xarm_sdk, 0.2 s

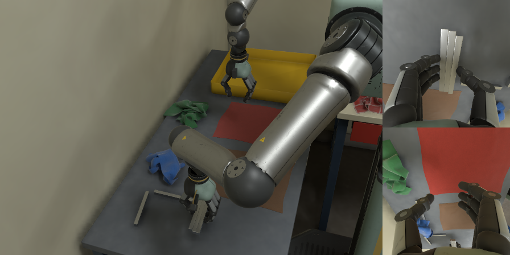R 439 -187 158, 0 1 -100, -100 0 0, 49, tips 0 -34 145, 23 32 146, 0 33 146, -23 33 146. L 417 310 53, 1 0 -100, 100 7 1, 31, tips 0 29 145, 23 -19 146, 0 -19 146, -23 -19 146. Base. Camera 96 1051 998, 32 -72 -61, -93 -35 -7
right.set_servo_cartesian([438.7, -187.5, 158.4, 180.0, 0.5, -90.0])
right.set_gripper_position(331)
right.move_thumb(0.0, -34.3, 144.8)
right.move_index(23.0, 32.4, 146.3)
right.move_middle(0.0, 32.6, 146.3)
right.move_ring(-23.0, 32.6, 146.3)
left.set_servo_cartesian([416.8, 309.9, 53.2, 179.4, 0.2, 94.2])
left.set_gripper_position(207)
left.move_thumb(0.0, 29.1, 144.6)
left.move_index(23.0, -19.5, 146.3)
left.move_middle(0.0, -19.4, 146.4)
left.move_ring(-23.0, -19.3, 146.4)
base.move(0.0, 0.0, 0.0)

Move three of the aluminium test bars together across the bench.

right.set_servo_cartesian([439.0, -187.8, 158.1, 180.0, 0.5, -90.0])
right.move_thumb(0.0, -34.3, 144.9)
right.move_index(23.0, 32.8, 146.4)
right.move_middle(0.0, 32.9, 146.4)
right.move_ring(-23.0, 33.0, 146.4)
left.set_servo_cartesian([413.0, 272.8, 54.3, 179.5, 0.2, 93.7])
left.set_gripper_position(106)
left.move_thumb(0.0, 12.8, 140.3)
left.move_index(23.0, -10.9, 144.1)
left.move_middle(0.0, -10.8, 144.2)
left.move_ring(-23.0, -10.7, 144.2)
base.move(-0.3, 0.0, 0.0)
